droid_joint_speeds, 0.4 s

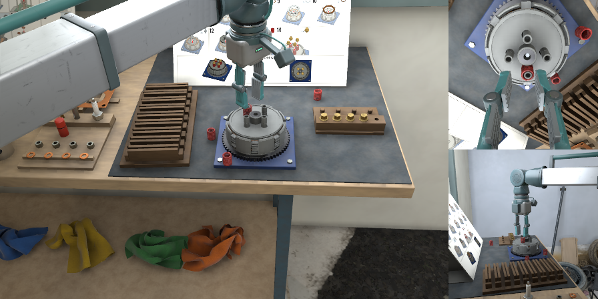R joints 38 90 171 172 0 -90 97, 682 -494 105, -1 0 -100, -71 70 0, 29. Torso joints 640. Base. Camera -12 -528 581, 74 10 -66, 9 -99 -5

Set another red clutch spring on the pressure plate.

[0.04, -0.03, 0.100, 0.100, 0.00, 0.03, -0.04, 0.68, 0.000, 0.000, 0.000, 0.000]
